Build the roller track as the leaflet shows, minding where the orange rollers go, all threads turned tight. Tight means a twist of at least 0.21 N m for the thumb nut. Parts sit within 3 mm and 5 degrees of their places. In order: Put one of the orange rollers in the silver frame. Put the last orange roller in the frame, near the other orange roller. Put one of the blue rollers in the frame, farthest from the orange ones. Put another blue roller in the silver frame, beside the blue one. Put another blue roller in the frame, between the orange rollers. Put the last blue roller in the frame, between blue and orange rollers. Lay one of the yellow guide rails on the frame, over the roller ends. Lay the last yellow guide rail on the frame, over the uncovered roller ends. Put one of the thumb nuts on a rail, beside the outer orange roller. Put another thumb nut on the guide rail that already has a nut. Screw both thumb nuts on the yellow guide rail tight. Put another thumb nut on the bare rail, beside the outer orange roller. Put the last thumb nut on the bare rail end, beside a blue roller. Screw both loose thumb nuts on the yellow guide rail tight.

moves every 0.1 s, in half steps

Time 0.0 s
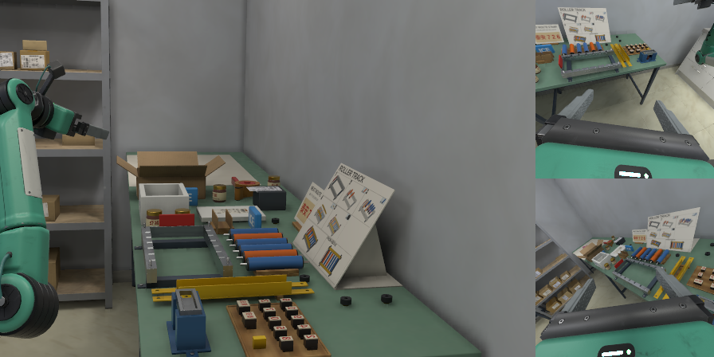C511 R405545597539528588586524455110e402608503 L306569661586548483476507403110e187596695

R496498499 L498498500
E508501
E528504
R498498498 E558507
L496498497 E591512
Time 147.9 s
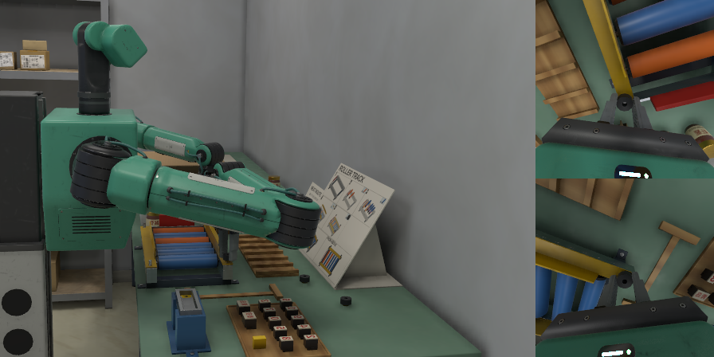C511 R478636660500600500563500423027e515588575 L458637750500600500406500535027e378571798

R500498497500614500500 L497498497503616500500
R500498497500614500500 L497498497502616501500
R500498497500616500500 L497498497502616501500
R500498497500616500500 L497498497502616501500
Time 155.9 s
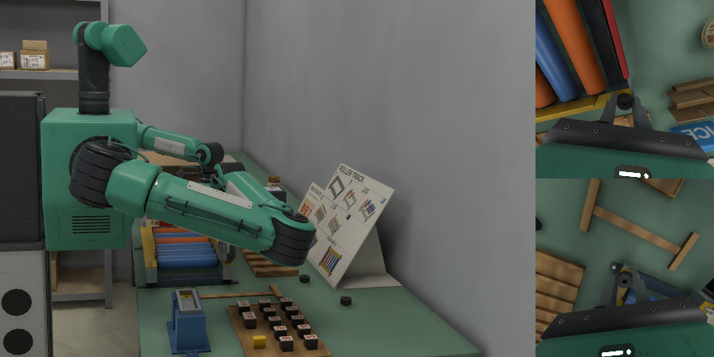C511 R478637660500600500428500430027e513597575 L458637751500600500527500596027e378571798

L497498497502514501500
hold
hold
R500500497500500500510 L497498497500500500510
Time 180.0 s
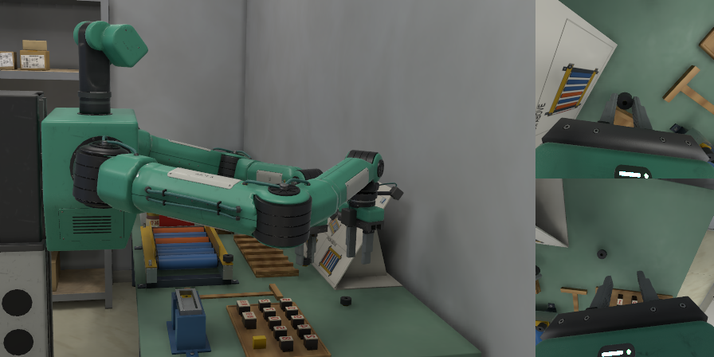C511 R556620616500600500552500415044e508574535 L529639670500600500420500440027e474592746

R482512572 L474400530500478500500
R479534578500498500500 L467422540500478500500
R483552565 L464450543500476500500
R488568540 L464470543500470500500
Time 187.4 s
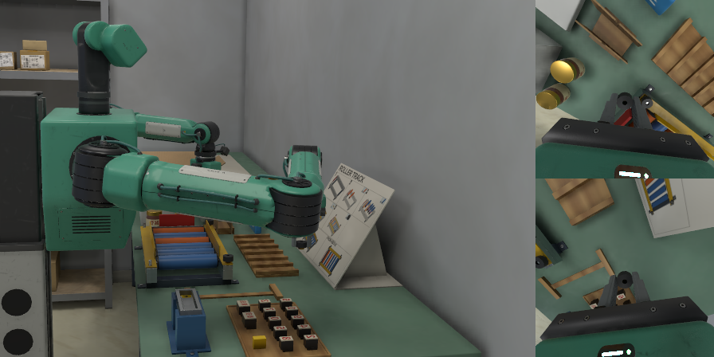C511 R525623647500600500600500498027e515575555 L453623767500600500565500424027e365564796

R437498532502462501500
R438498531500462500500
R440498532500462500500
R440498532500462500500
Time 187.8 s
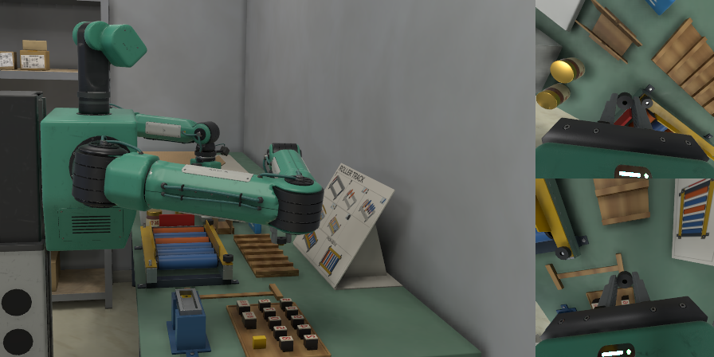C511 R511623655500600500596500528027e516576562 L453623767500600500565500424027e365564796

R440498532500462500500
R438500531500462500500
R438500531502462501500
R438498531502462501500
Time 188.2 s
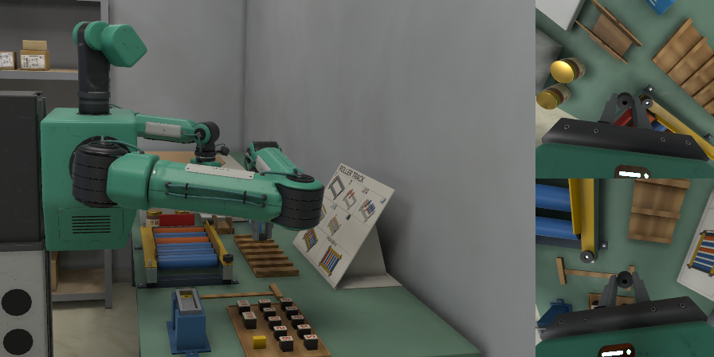C511 R498623662500600500584500554027e517576570 L453623767500600500565500424027e365564796

R440498532500462500500
R440498532500462500500
R438498531500462500500
R438498531500462500500
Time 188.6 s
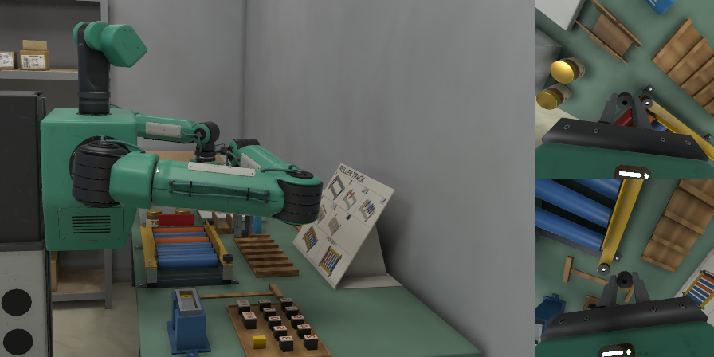C511 R488623668500600500569500572027e517576581 L453623767500600500565500424027e365564796

R441498531500462500500
R442498529502464501500
R452500524502470501500
R464500516500478500500
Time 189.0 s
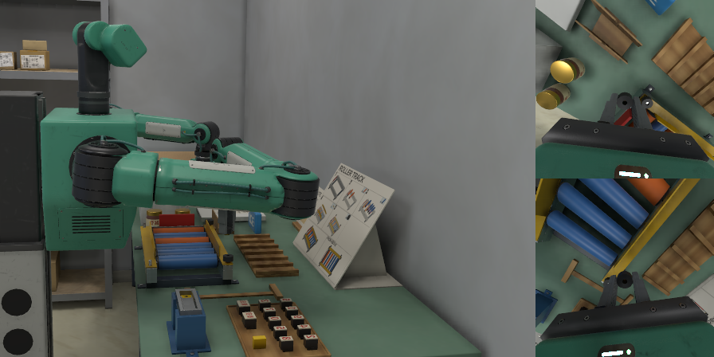C511 R476623675500600500547500588027e516576591 L453623767500600500565500424027e365564796

R481498507
hold
R500498497502500501500
hold
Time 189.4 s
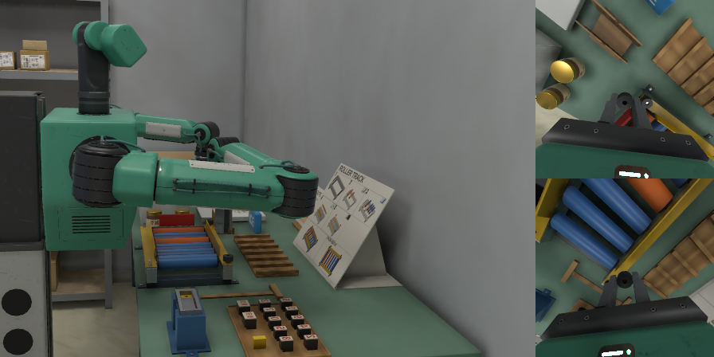C511 R474623676500600500544500590027e516576593 L453623767500600500565500424027e365564796

hold
B499500500
B493498500
B481494500
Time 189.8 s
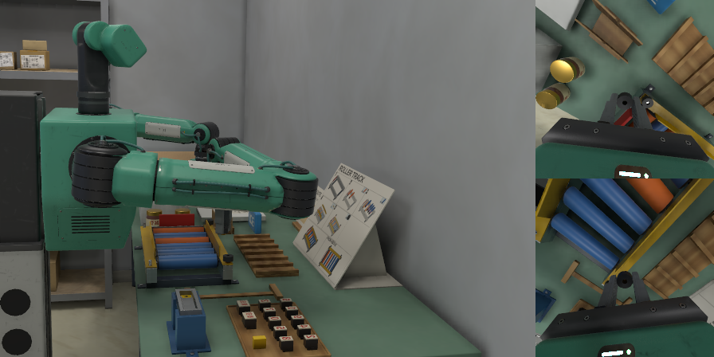C511 R473623676499600500544501590027e515576593 L452623766500600500565500424027e364564795

B467489500
L491492492 B455486499
B446484499
B440482499
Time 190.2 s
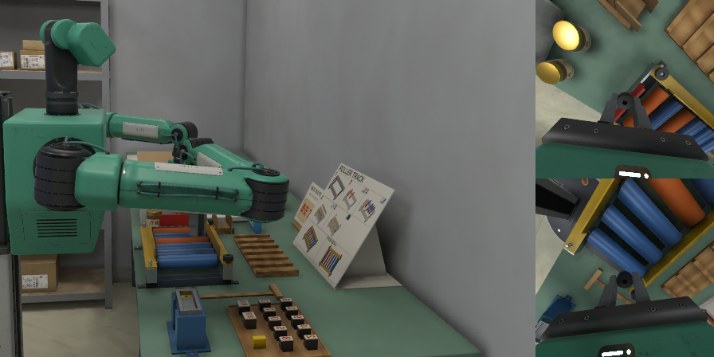C511 R455623665500600500545500590027e499576583 L434623755500600500565500424027e348564786

B440481500
B443482500
B449484500
B458487499
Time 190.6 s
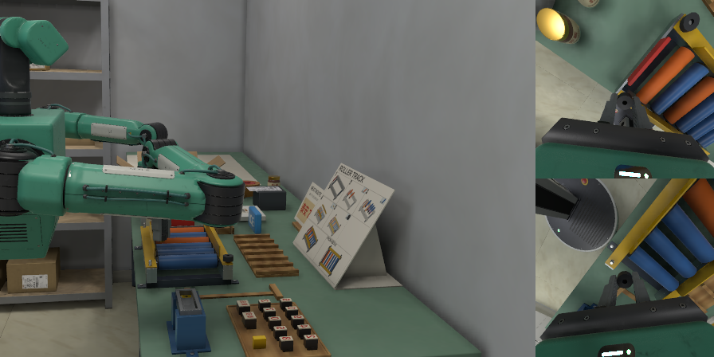C511 R434623653500600500545500589027e478576571 L414623743500600500565500424027e327564774

B470491500
B484495500
hold
hold
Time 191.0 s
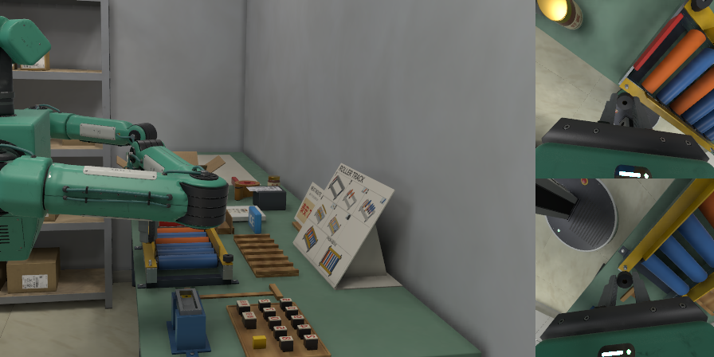C511 R429623650500600500545500589027e470576566 L409623740500600500565500424027e320564770

hold
hold
hold
hold
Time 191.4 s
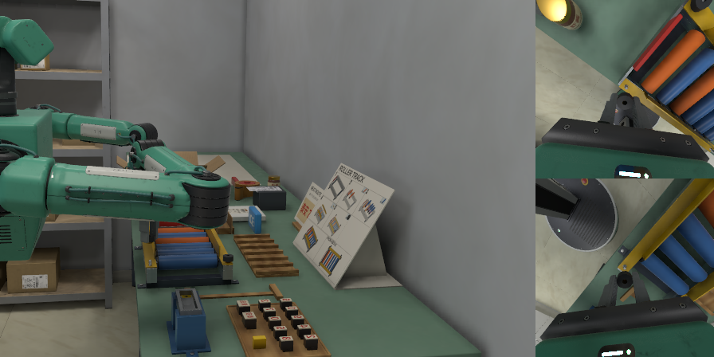C511 R429623650500600500545500589027e470576567 L408623740500600500565500424027e320564770

hold
hold
R500508497 L500508497
R498518496 L501518496
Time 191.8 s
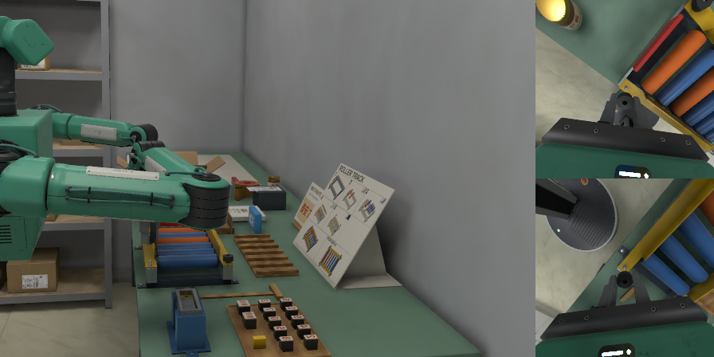C511 R429624650499600500545500589027e470576566 L409624740500600500565500424027e320564770

R501532496 L502532494
R503538497 L504538495
R503536497 L503534497
R500524497 L500526497
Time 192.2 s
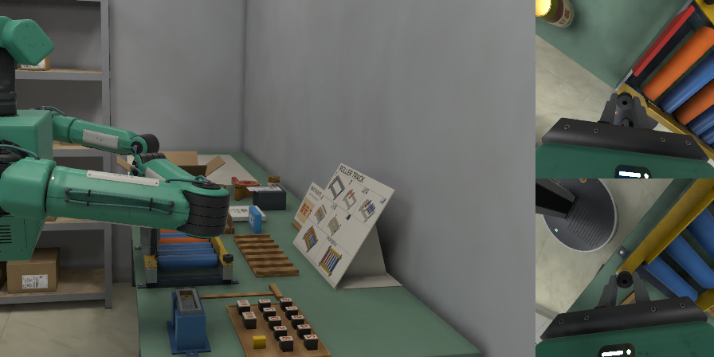C511 R430631649499600500545500589027e470580565 L410632740500600500565500424027e322565770

R498512499 L500512497
R497502497
hold
hold
R498500499 L497500497
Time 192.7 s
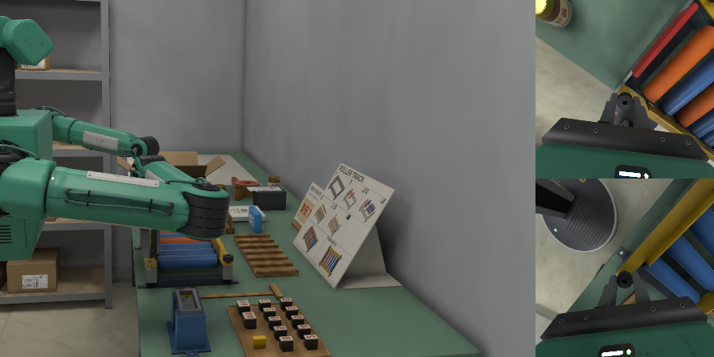C511 R430632649499600500545500589027e470581565 L410633740500600500565500424027e322565770

R497502497 L496502499
R497508497 L496508499
R498514496 L498512499
R500518497 L500516497
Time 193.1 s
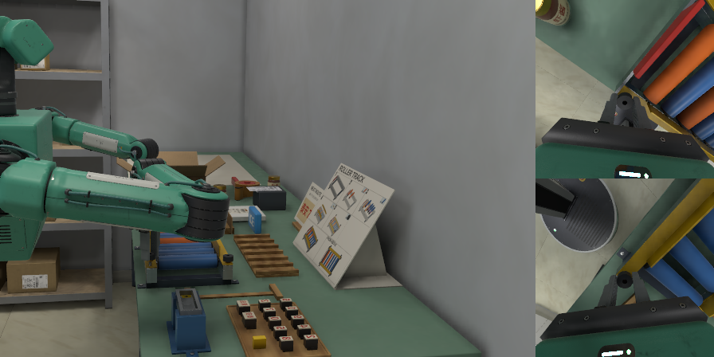C511 R430635649500600500545500589027e470582565 L409635740500600500565500424027e322565770

R498516499 L500516497
R498510499
L498504499
hold
hold
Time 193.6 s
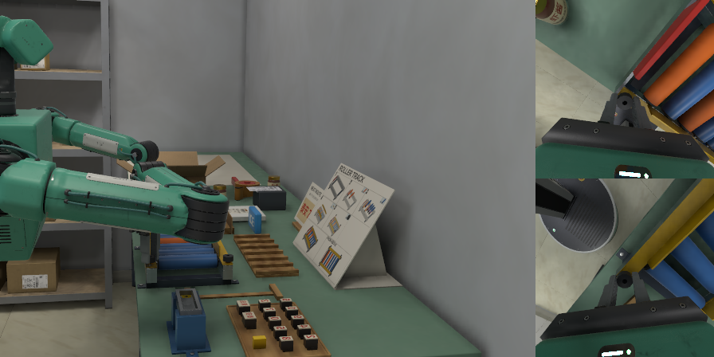C511 R430636649499600500545500589027e470583565 L409636740500600500565500424027e323565770

R498504499500538500500 L498504499500544500500
R498504499500578500500 L498504499500588500500
R498504499500596500500 L498504499500610500500
R500504497500598500500 L498504499501612498500
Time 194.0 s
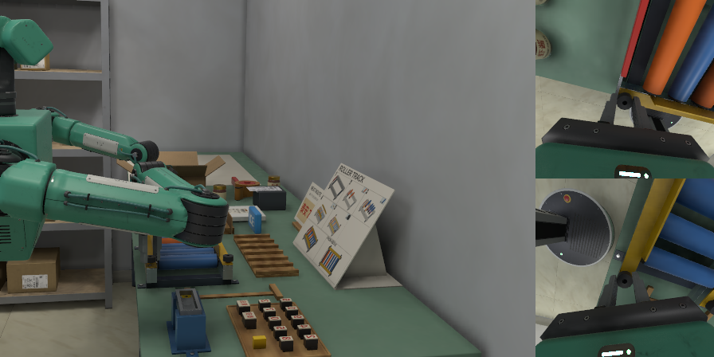C511 R430636649500600500578500563027e469585565 L409636740500600500521500402027e323565770

R500504497500598500500 L498504499501612498500
R500502497500600500500 L498502499502612501500
R500502497499598502500 L498502499502614501500
R500502497499598502500 L498502499502614501500
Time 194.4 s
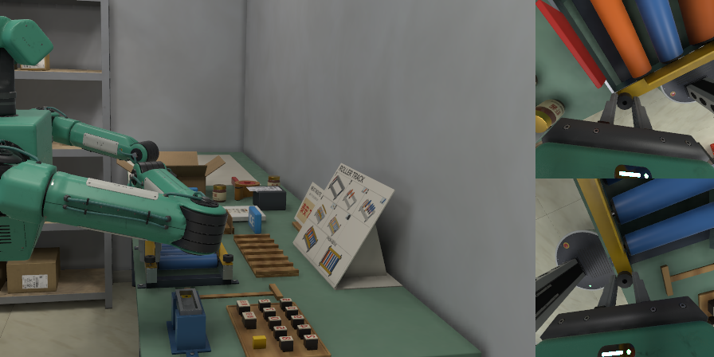C511 R430636649500600500600500498027e469589565 L409636740500600500445500416027e323565770

R500502497500598500500 L498502499501612498500
R500502497500600500500 L498502499501612498500
R500502497500600500500e499504502 L497502497502612501500
R500502497500600500500e502492501 L497502497502614501500
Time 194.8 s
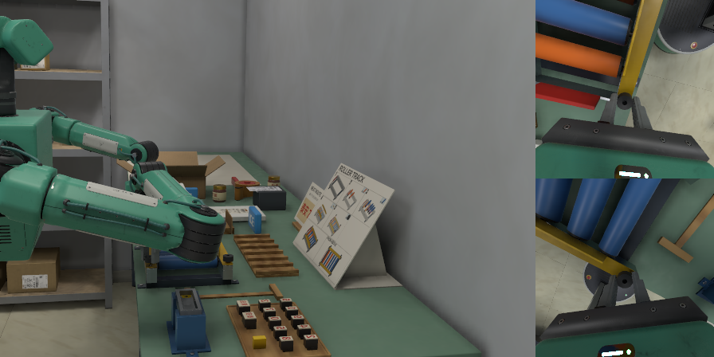C511 R430636649500600500576500435027e468592565 L409636740500600500402500480027e323565770

R500502497500598500500 L497500497502614501500
R500502497500598500500 L497500497500614500500
R500500497499598502500e497510500 L497500497500612500500
R500500497500600500500e503488500 L497500497502612501500
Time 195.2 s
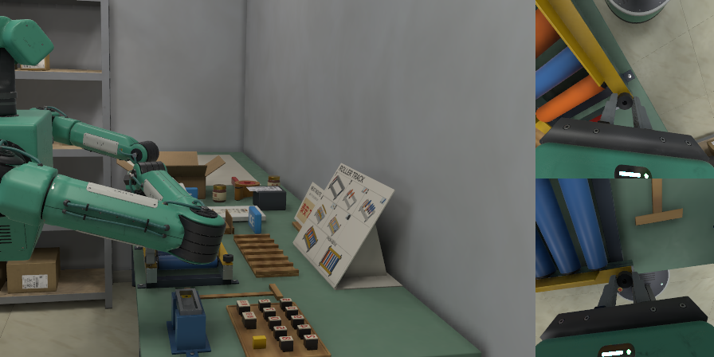C511 R430636649500600500517500401027e467593565 L410636740500600500418500557027e323565770

R500500497500600500500 L497500497502612501500
R500500497500598500500 L497500497500612500500
R500500497500598500500 L497500497500612500500
R500500497500592500500e496516502 L497500497503604500500
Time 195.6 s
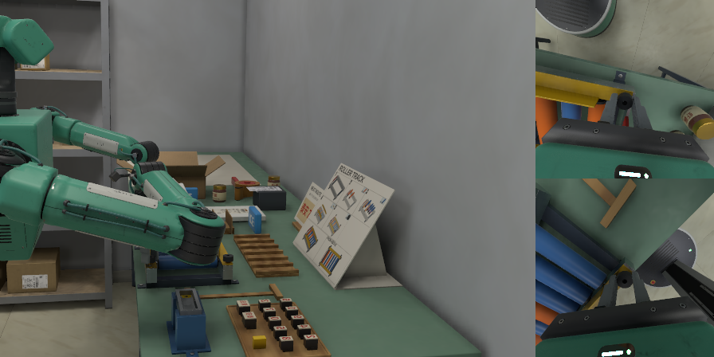C511 R430636649500600500449500414026e467594565 L410636740500600500483500599027e323564770

R500500497500560500500 L497500497503568500500
L497498497500528500500
hold
hold
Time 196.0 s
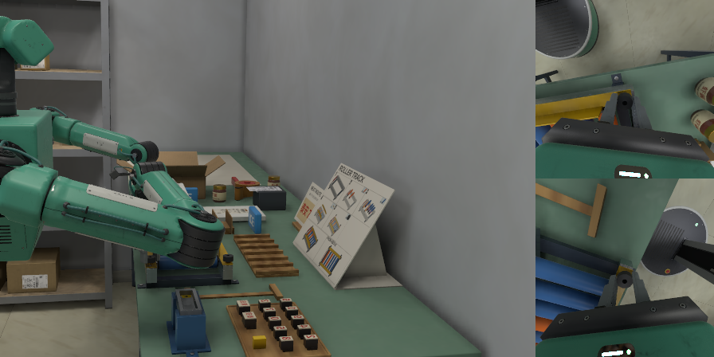C511 R430636649500600500428500431026e467595565 L410637740500600500514500599027e323565770

R500500497500500500510 L497498497500500500510
R500500497500500500508 L497498497500500500509
L498498499
hold
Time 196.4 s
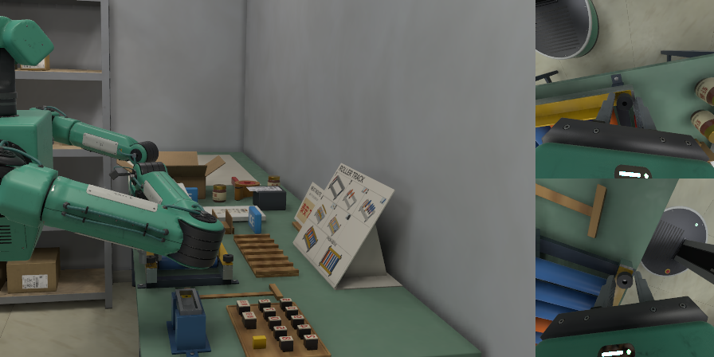C511 R430636649500600500428500431034e467596565 L409637740500600500514500599036e322564770

R498498499500492500500 L498498499500492500500
R498498499500454500500 L497498497500454500500
R497498497500412500500 L500498497500412500500
R498498496500390500500 L500498497500390500500
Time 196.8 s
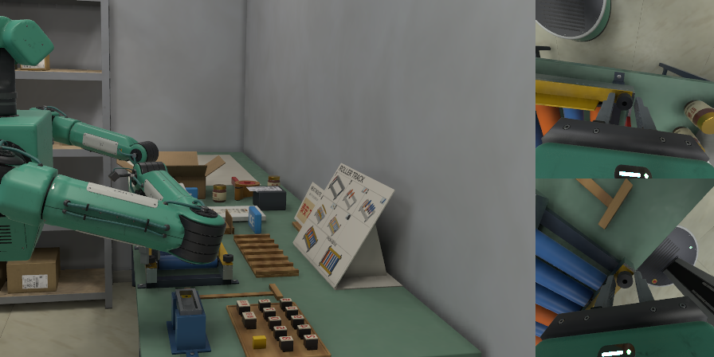C511 R430636649500600500462500408034e467593565 L409637740500600500473500596036e323564770

R500498497500386500500 L500498497500386500500
R498498499501386498500 L497498497500386500500
R498498499501386498500 L497498497498384499500
R498498499500386500500 L498498499498384499500
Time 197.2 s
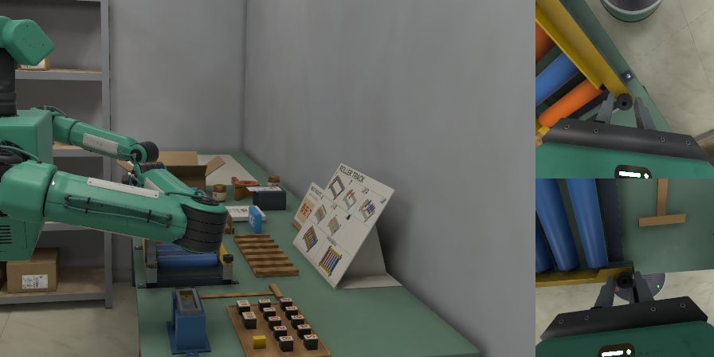C511 R430636649500600500541500409034e469588565 L409637740500600500411500545036e323564770

R500498497500386500500 L498498499500386500500
R497500497502384501500 L500498497500386500500
R498500499502386501500 L500498497500386500500
R498498499501386498500 L497498497498384499500
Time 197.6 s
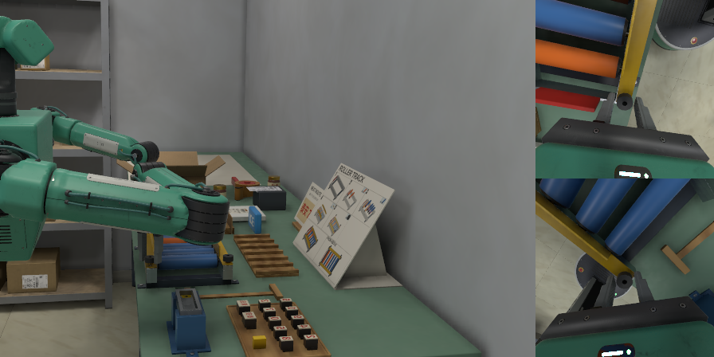C511 R430636649499600500595501468034e470584565 L409637740500600500406500466036e323564770

R498498499501384498500 L498498499498384499500
R497498497500384500500 L498496499500384500500
R498498496500386500500 L500498497500386500500
R500498497501386498500 L500498497500386500500
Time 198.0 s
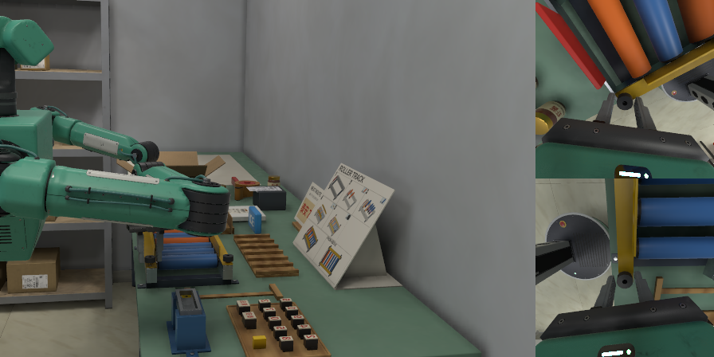C511 R430636649500600500588500548034e470580565 L409637740500600500461500408036e323564770

R500498497501386498500 L497498497500386500500
R498498499500386500500 L497498497500384500500
R498498499500384500500 L498498499500384500500
R498498499500384500500 L498498499500384500500
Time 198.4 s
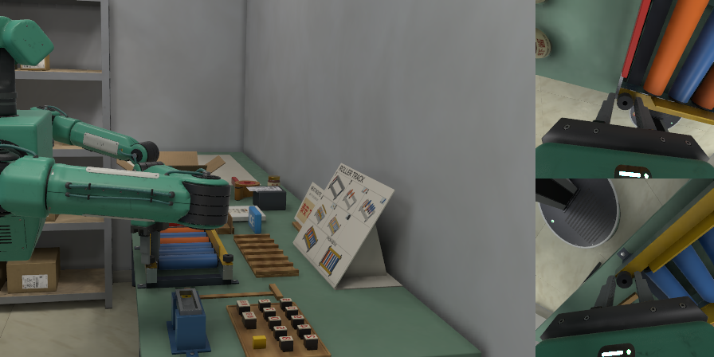C511 R430636649500600500525500597034e471576566 L409637740500600500541500409036e323564770

R497498497500386500500 L500498497500386500500
R497498497500386500500 L500498497501386498500
R500498497500386500500 L498498499500386500500
R500498497500386500500 L497496497500386500500
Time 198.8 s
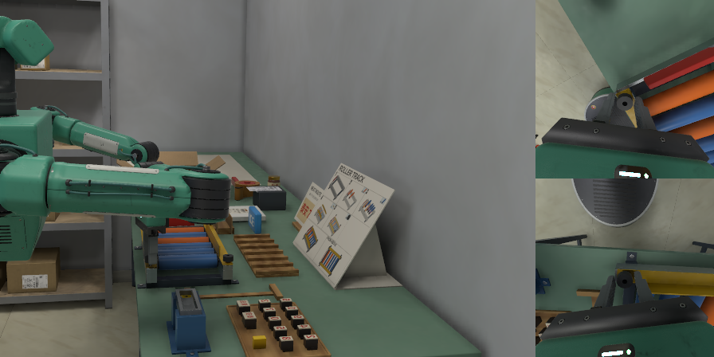C511 R430636649500600500446500584034e471574566 L409637740500600500595500468036e323564770

R498500499501386498500 L497496497500386500500
R498500499501384498500 L500498497500384500500
R498498499500386500500 L500498497498384499500
R500498497500386500500 L498498499500386500500e500508503
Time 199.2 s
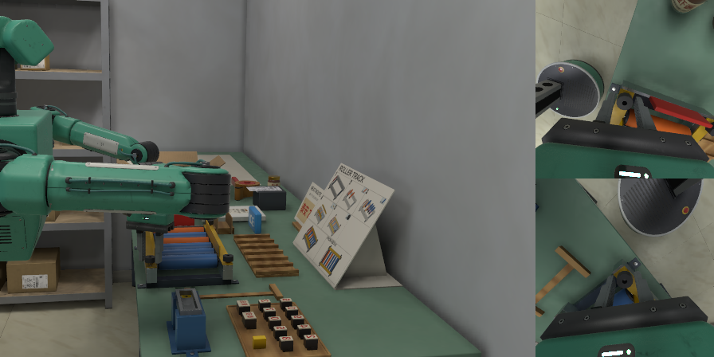C511 R430636649499600500402499518034e471572566 L409637740500600500588500548036e323564770

R498498496500392500500 L497498497500392500500
R498498496500430500500 L500498497500430500500
hold
L498498499500496500500
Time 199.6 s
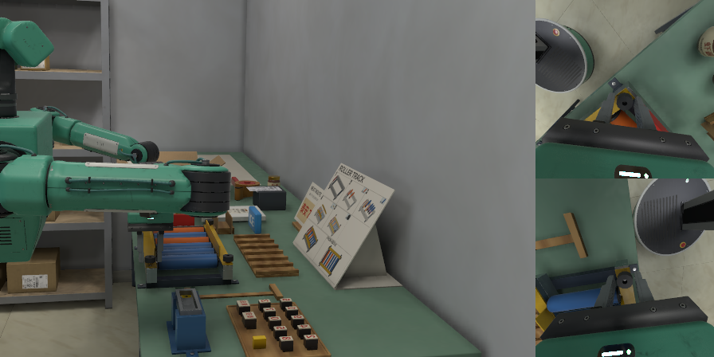C511 R430636649499600500403499477034e471571566 L409637740500600500561500579036e323565770

R498500499501500498465 L497498497500500500465
hold
R498498499
hold
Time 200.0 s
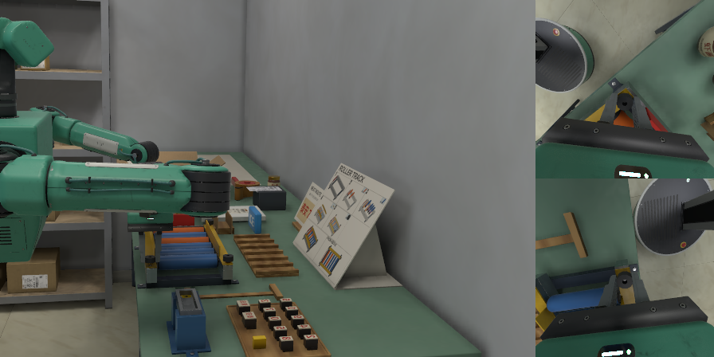C511 R430636649500600500403500477025e471571566 L409637740500600500561500579027e323564770

R498498499500508500500 L498498499500508500500
R498498499500546500500 L498498499500546500500
R498498499500588500500 L498498499501588498500
R498498499500610500500 L498498499501610498500
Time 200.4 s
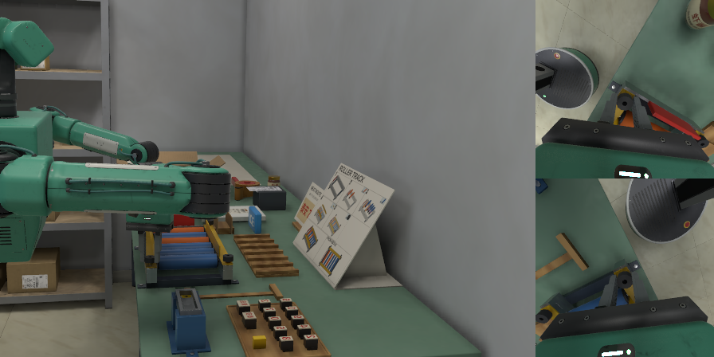C511 R430636649500600500402500518025e471571566 L409637740500600500588500548027e323564770

R498498499500614500500 L497498497502614501500
R498498499502616501500 L497498497503614500500
R498498499502616501500 L497498497501616498500
R498498499502616501500 L497498497500616500500
